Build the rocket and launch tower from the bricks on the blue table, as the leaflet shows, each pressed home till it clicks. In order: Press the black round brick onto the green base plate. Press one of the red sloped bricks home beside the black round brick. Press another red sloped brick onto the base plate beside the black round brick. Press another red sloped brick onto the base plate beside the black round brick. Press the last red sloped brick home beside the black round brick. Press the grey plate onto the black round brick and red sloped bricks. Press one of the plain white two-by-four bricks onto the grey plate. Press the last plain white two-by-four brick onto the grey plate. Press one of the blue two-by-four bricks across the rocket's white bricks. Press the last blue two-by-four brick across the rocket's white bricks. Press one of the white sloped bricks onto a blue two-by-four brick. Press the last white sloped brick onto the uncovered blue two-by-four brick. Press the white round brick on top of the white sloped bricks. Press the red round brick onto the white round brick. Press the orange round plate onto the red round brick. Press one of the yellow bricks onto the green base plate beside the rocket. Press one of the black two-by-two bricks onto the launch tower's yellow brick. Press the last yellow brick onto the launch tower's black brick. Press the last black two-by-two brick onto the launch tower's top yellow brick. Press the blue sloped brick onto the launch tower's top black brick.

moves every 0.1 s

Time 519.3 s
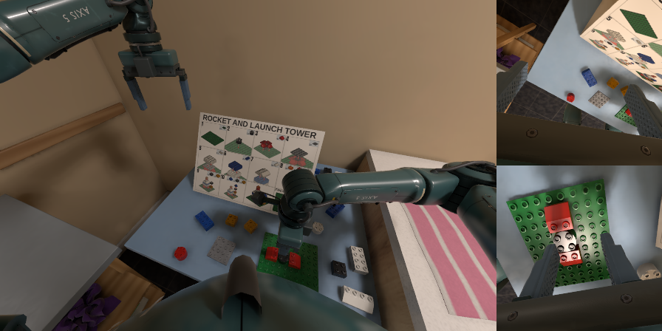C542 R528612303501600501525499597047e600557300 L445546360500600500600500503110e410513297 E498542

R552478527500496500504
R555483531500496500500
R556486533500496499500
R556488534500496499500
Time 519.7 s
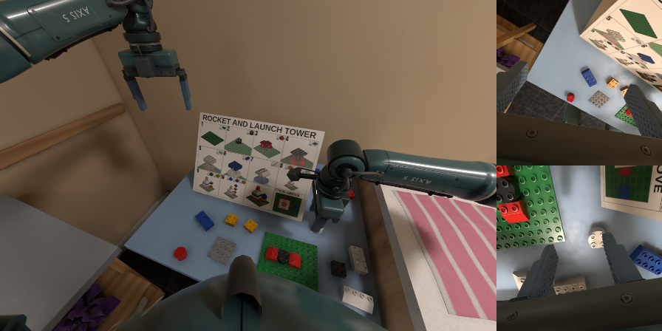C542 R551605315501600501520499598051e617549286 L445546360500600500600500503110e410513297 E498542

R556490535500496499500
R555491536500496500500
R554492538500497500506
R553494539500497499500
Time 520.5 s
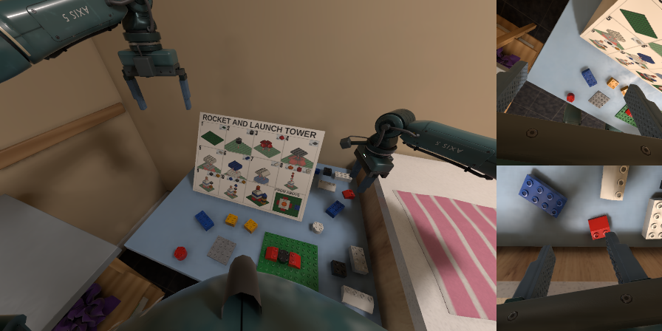C542 R594604346501600499511501599057e624545278 L445546360500600500600500503110e410513297 E498542

R524538522
R512537512
R504528505
R500516501
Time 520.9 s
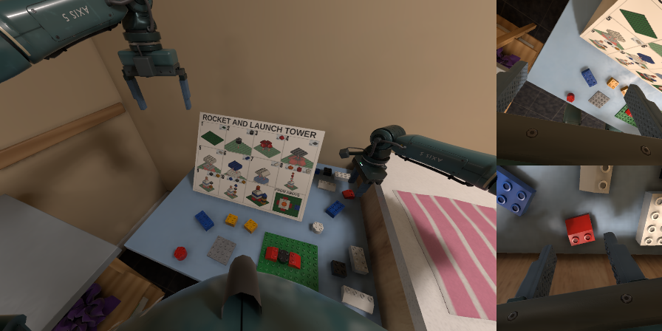C542 R599617351501600500510500599054e622549281 L445546360499600500600500503110e410513297 E498542

R499506500500500500500
hold
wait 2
R500500500
R499502501500499500500
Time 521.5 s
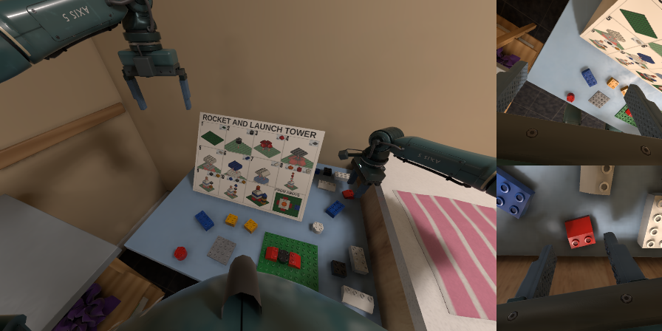C542 R599618351501600500510500600054e621550281 L445546360500600500600500503110e410513297 E498542

R497505502
R497511502500498500500
R498516501500498500500
R499517500500498500490
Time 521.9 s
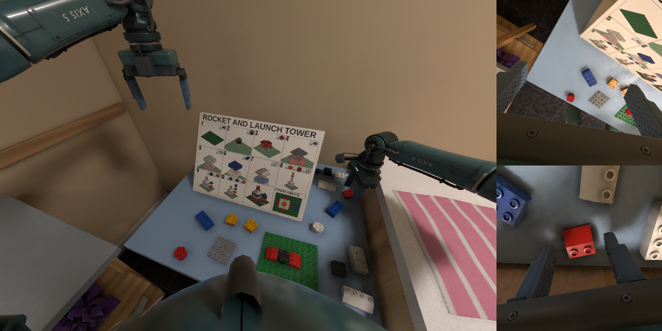C542 R598622351501600499508500600054e620552282 L445546360500600500600500503110e410513297 E498542

R499512500
R500507500
hold
hold
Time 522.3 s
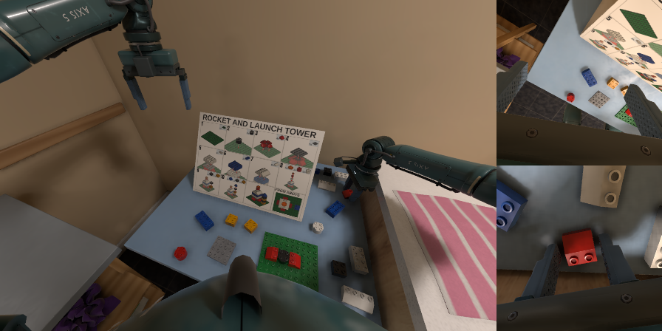C542 R598626351501600500507500600044e620553283 L445546360500600500600500503110e410513297 E498542

R500499500500500500476
hold
hold
hold
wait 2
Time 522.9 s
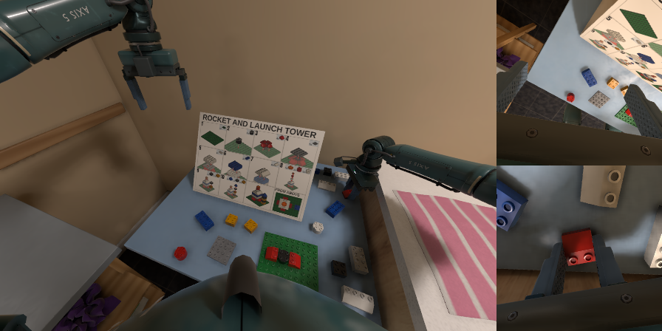C542 R598626351501600500507500600030e620553283 L445546360500600500600500503110e410513297 E498542

R499489499500501500500
R497478494500503500500
R489473481500509500500
R480478467500516500500
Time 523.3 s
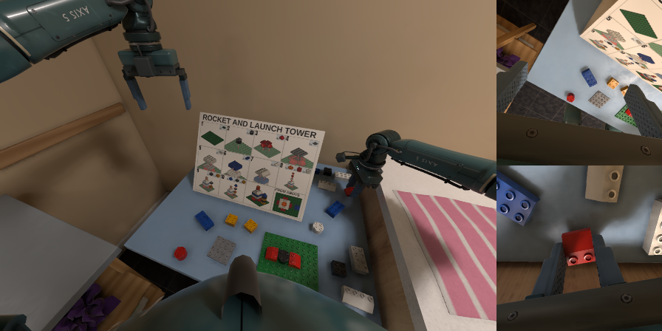C542 R596619348501600500512500599030e622550280 L445546360500600500600500503110e410513297 E498542

R471486458500523500500
R466494455499527501500
R462499455499529501500
R460501458499530501500
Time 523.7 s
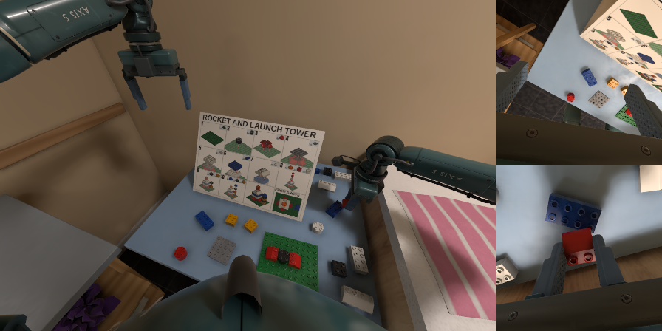C542 R583615331501600501547499588030e627549272 L445546360500600500600500503110e410513297 E498542

R458502461499531501500
R457502466500531500500e495504508
R455502471500532500500e491504516
R455501475499533501500
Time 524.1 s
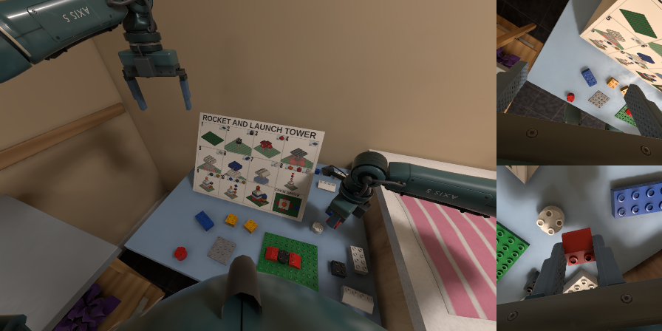C542 R565616317501600501580498560030e625550274 L445546360500600500600500503110e410513297 E498542

R455500479499533501500
R454499481500534501500
R453501484500534500500
R454502487499534500500
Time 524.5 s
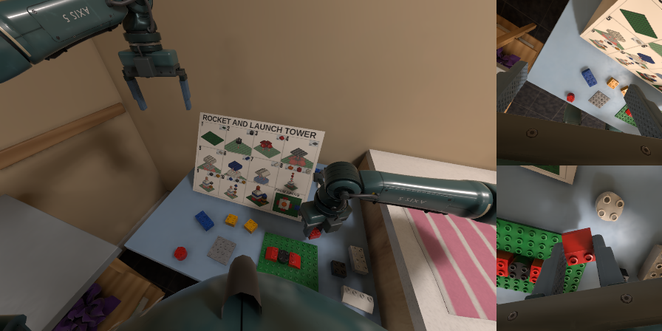C542 R548616309501600501598499522030e617556286 L445546360499600500600501503110e410513297 E498542

R457505490499531501500
R462508492500527501500
R473512494500520500500
R483514497500513500500
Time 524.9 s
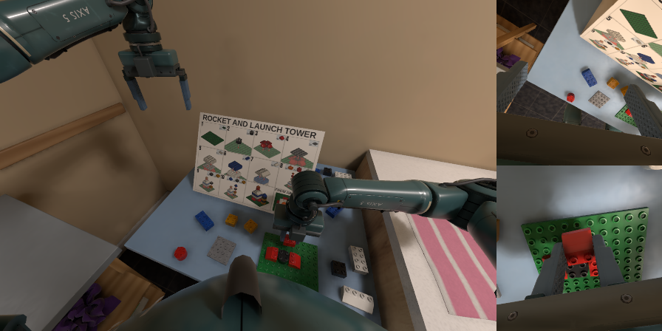C542 R530619305501600501598499478030e604563295 L445546360499600500600501503110e410513297 E498542

R493510499
R498504500
hold
R500500500
hold
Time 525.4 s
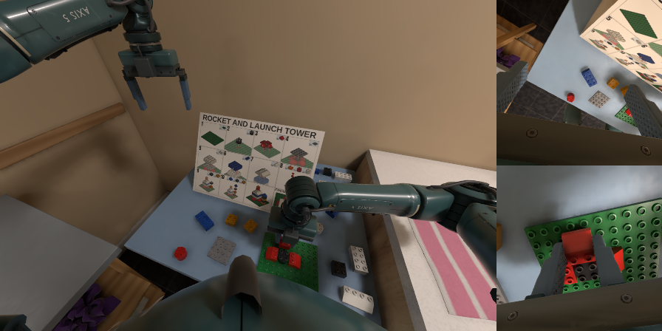C542 R528622305500600501596500473030e602565296 L445546360500600500600500503110e410513297 E498542

R500502497
R500503495
R500504496500501500500
R500505498
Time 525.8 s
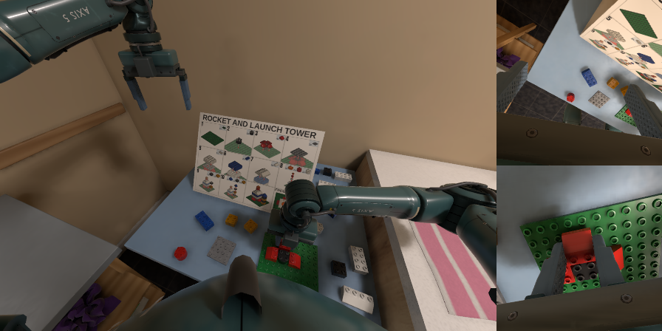C542 R528623304500600501596500472030e602566295 L445546360500600500600500503110e410513297 E498542

R500506500
R500506500
R500507500e500500500
R500509500
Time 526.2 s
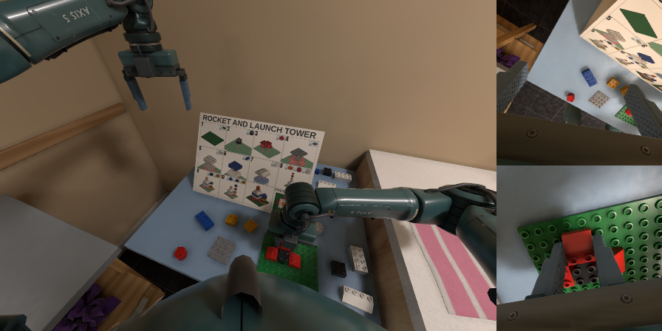C542 R528624304501600501596500472030e602567295 L445546360500600500600500503110e410513298 E498542

R500511499
R500512499
R500507499
R500502500
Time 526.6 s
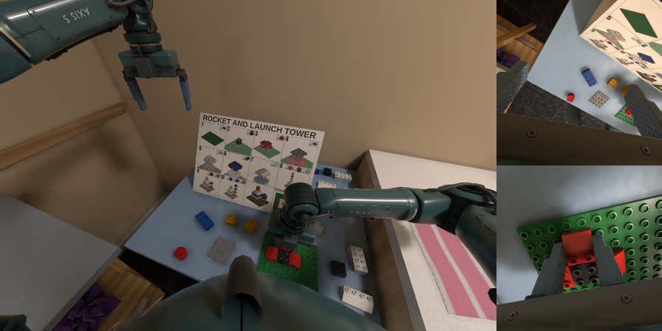C542 R528625304501600501596500472030e602566295 L445546360500600500600500503110e410513298 E498542

R500501500
hold
hold
hold
R500501500500500500514
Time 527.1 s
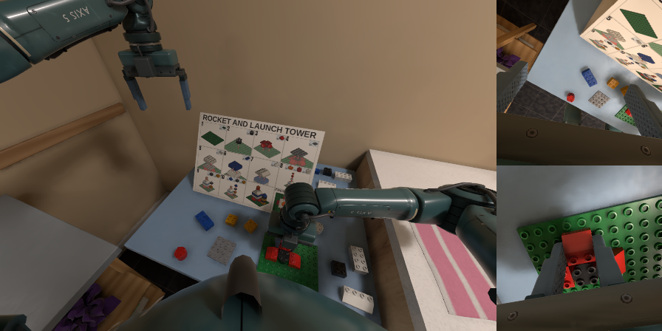C542 R528625304501600501596500472030e602566295 L445546360500600500600500503110e410513297 E498542

R500501500500500500512
hold
hold
R500498500
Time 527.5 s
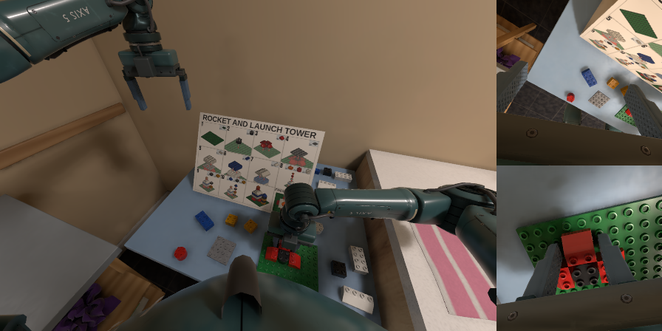C542 R528625304501600501596499472042e602567295 L445546360500600500600500503110e410513297 E498542

R500489500
R501477500
R502464501
R503454503500501500500
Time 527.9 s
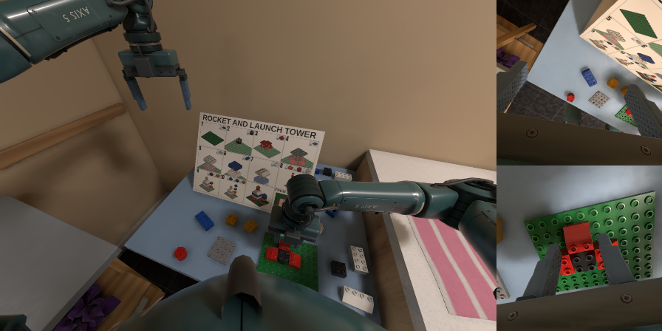C542 R529616304501600501596500472042e603563296 L445546360500600500600500503110e410513297 E498542

R506446505500502500500
R510443507500504500505e506467504
R516444510499507500500e511467499
R521446515499509500506e514469494
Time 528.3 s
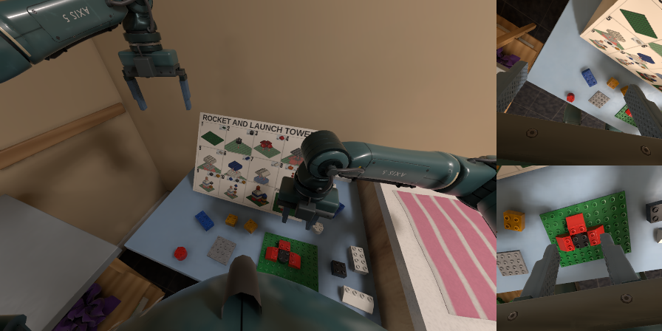C542 R533593306500600501594500466047e606550297 L445546360500600500600500503110e410513297 E498542

R527452520499511499500e518466489
R533458524500514499504e520469485
R538466528500517500500e521479480
R541472531500518500500e518481480
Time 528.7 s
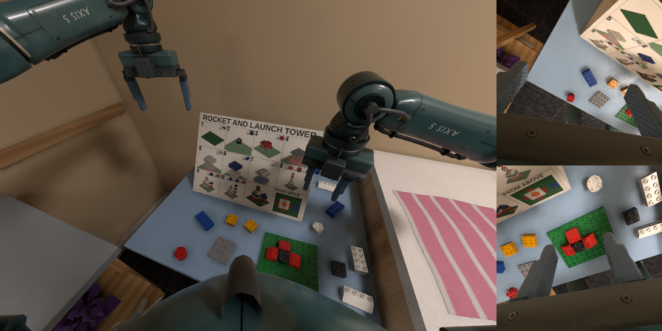C542 R546575316500600501586500449052e614539291 L445546360500600500600500503110e410513297 E498542

R543476533500518500500e516483481
R544478533500518499500e512489485
R545479534500519499500e508487488
R544480534500519499504e505485491
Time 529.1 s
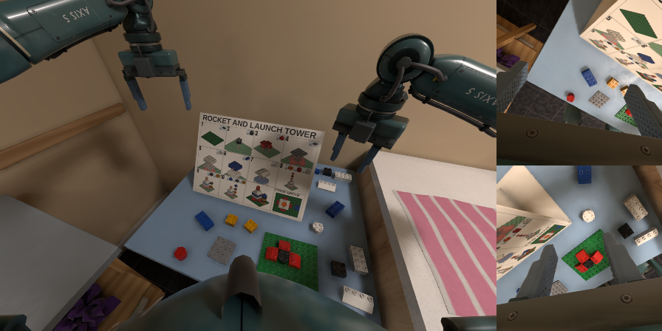C542 R564565329500600500569500428052e619533285 L445546360500600500600500503110e410513297 E498542

R541481531500518500500e502487495
R536483527500515500500e501487496
R528487521501512499500e499489499
R519491515501508499500
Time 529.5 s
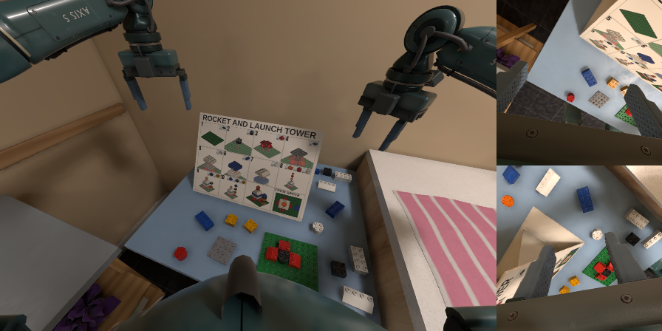C542 R578559340499600499553500415056e620528283 L445546360500600500600500503110e410513297 E498542

R509496508500504499500
hold
R500500501501500499503
hold
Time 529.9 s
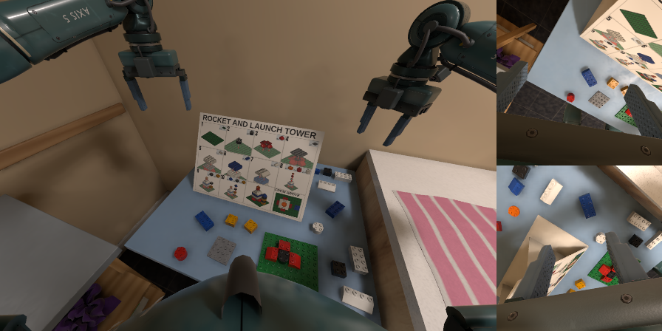C542 R581557342500600500549500413059e619527283 L445546360500600500600500503110e410513297 E498542

R500500500500500500494
hold
hold
R505500494500495500500
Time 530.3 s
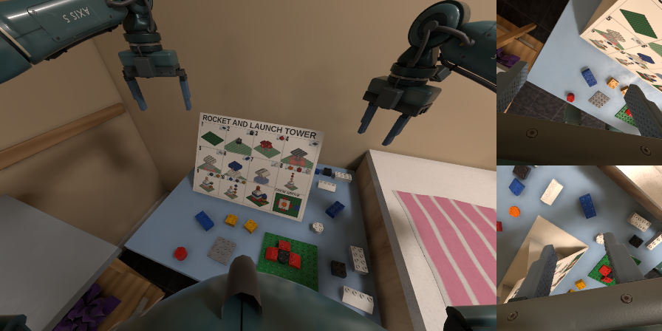C542 R582557342500600500548500413053e619527283 L445546360500600500600500503110e410513297 E498542

R512500487500489500500
R520500480500483500500
R523499477500480500500
R520499480500482500500
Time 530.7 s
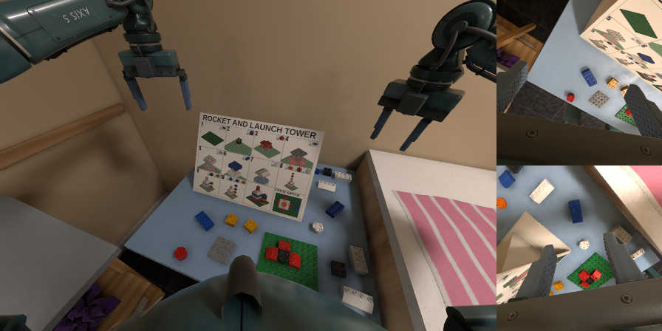C542 R587557337501600500563500422053e625529276 L445546360500600500600500503110e410513297 E498542

R515499485500487500500
R508500492499493500500
hold
hold
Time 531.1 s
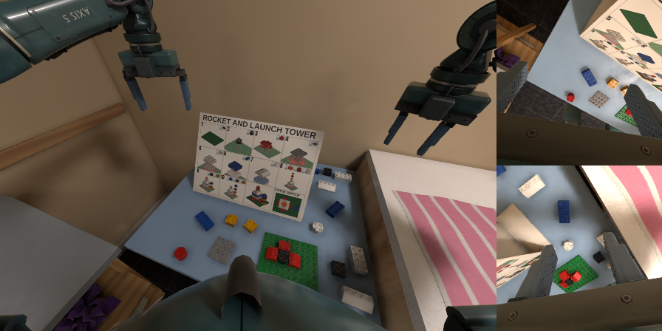C542 R592557331500600500575500434053e627530272 L445546360500600500600500503110e410513297 E498542

hold
B500500501
B498500508
B496500523
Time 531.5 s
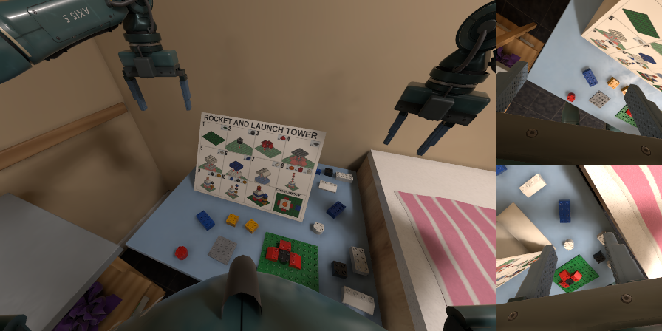C542 R592557331500600499575499434053e627530271 L445546360499600500600501503110e410513298 E498542

B493501540
B491501554
B489500565
B489499571
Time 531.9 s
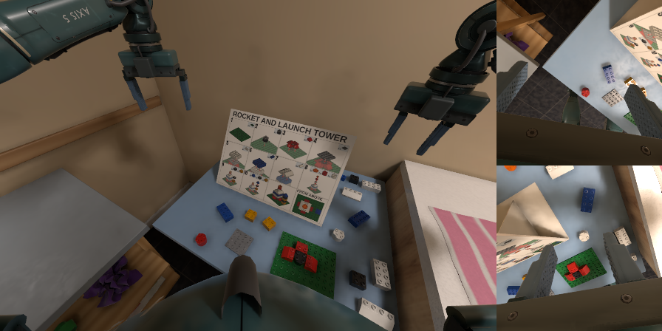C542 R592557331500600499575499434053e628530269 L445546360500600500600500503110e412513300 E498542

B488499573
B489500569
B490500562
B492500552
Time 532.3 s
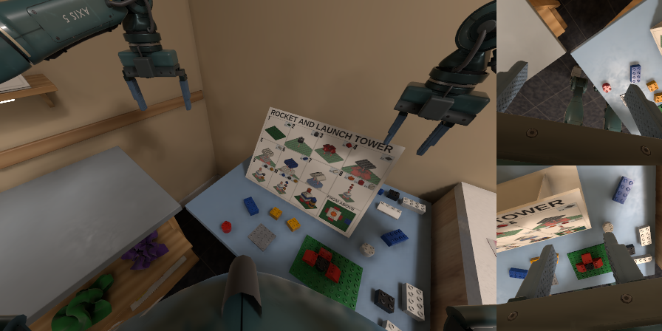C542 R592557331500600499575499434053e628530270 L445546360500600500600500503110e412513300 E498542

B494500538
B497500521
B499500510
B499499515
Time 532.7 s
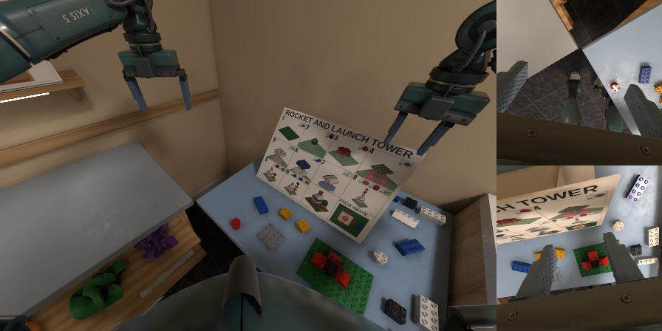C542 R592557331500600499575499434053e627530271 L445546360500600500600500503110e410513298 E498542

B498498530
B497497547
B497496560
B496495569
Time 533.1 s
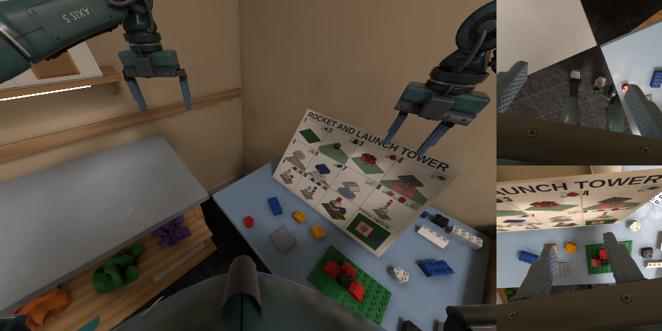C542 R592557331500600499575499434053e628530269 L445546360500600500600500503110e412513300 E498542

B496495572
B496495571
B497495566
B497496556
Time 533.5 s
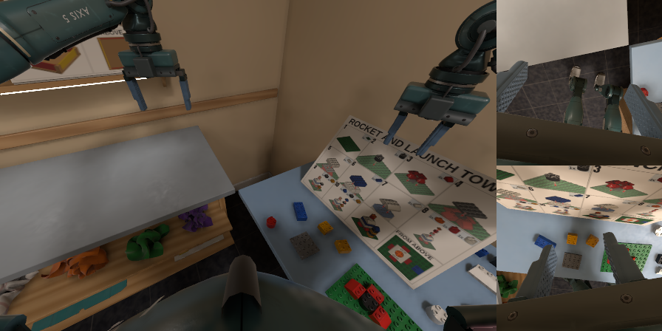C542 R592557331500600499575499434053e628530269 L445546360500600500600500503110e411513299 E498542

B498497544
B498498528
hold
hold
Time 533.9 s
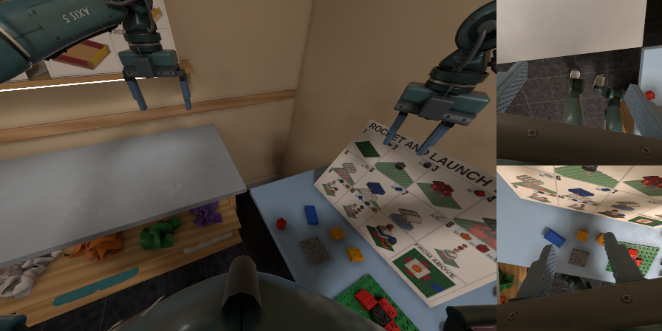C542 R592557331501600499575499434053e627530272 L445546360500600500600500503110e410513297 E498542

hold
hold
hold
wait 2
E492500
